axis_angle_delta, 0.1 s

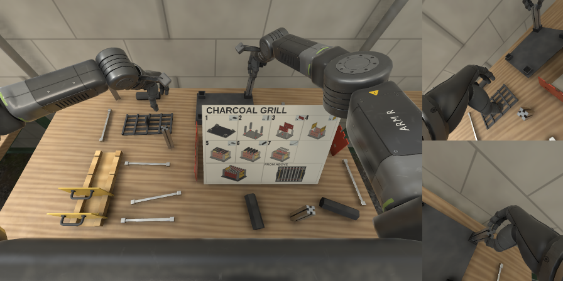R 721 -174 930, 0 1 -100, 100 2 0, 25, tips 15 25 125, 24 65 125, 6 65 125, -10 43 56, -22 42 51. L 522 177 984, 0 0 -100, -98 21 0, 63, tips 15 -8 124, 24 -86 125, 6 -85 125, -10 -40 66, -21 -40 60. Base. Head 0 58. Camera 64 1 1456, 53 0 -85, 0 -100 0

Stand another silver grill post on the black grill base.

right position: -1.1 -0.6 3.8; rotation: -0.10 0.12 -0.99 0.5; gripper: 4.1; thumb: 0.0 -0.8 0.0; index: 0.0 0.9 0.0; middle: 0.0 0.9 0.0; ring: 0.1 -0.3 0.4; little: 0.0 -0.1 0.2
left position: -1.3 -0.1 0.1; rotation: -0.01 0.00 -1.00 10.0; gripper: 5.7; thumb: 0.0 -0.3 0.0; index: 0.0 0.2 0.0; middle: 0.0 0.1 0.0; ring: -0.1 0.0 0.1; little: 0.0 0.0 0.0
base: 0.0 0.0 0.0
